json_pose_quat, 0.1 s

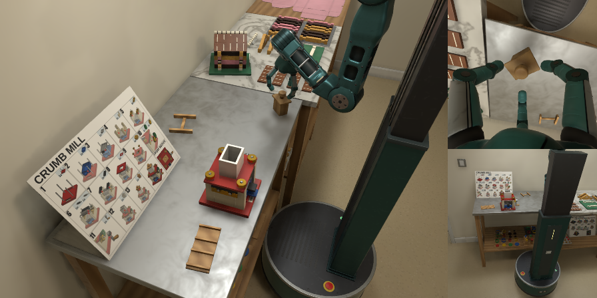R 302 -137 974, 5 -5 -100, 28 96 -4, 73, tips 0 -45 152, 39 22 153, -39 22 152. Base. Camera 89 965 1700, 28 -67 -69, -92 -39 0
{"arm": {"position": [0.302, -0.137, 0.974], "rotation": [0.028, 0.140, 0.990, -0.023], "gripper": 0.073, "thumb": [0.000, -0.045, 0.152], "index": [0.039, 0.022, 0.153], "middle": [-0.039, 0.022, 0.152]}, "base": [0.000, 0.000, 0.000]}

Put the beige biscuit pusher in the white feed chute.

{"arm": {"position": [0.301, -0.136, 0.972], "rotation": [0.027, 0.140, 0.990, -0.023], "gripper": 0.074, "thumb": [0.000, -0.046, 0.152], "index": [0.039, 0.023, 0.153]}}
